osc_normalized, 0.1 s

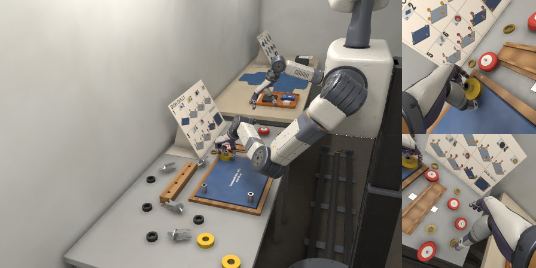R 428 -425 186, -24 0 -97, 97 2 -24, 96, tips 15 -12 123, 21 106 124, 4 106 125, -13 107 122, -28 104 102. L 538 -128 38, 1 -1 -100, -93 38 -1, 45, tips 15 -6 125, 15 -88 125, 6 -44 74, -10 -40 63, -21 -39 58. Base. Camera 78 1219 847, 36 -82 -44, -92 -38 -4

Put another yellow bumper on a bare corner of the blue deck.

[0.000, 0.000, 0.000, 0.000, 0.000, 0.000, -1.00, 0.000, 0.000, 0.000, 0.000, 0.000, 0.000, 0.000, 0.000, 0.000, 0.000, 0.000, 0.000, 0.000, 0.000, 0.000, 0.000, 0.000, 0.056, 0.000, 0.000, 0.000, 0.07, 0.000, 0.000, 0.000, 0.000, 0.000, 0.000, 0.000, 0.000, 0.000, 0.000, 0.000, 0.008, 0.002, 0.001, 0.008, 0.000, 0.000, 0.000]
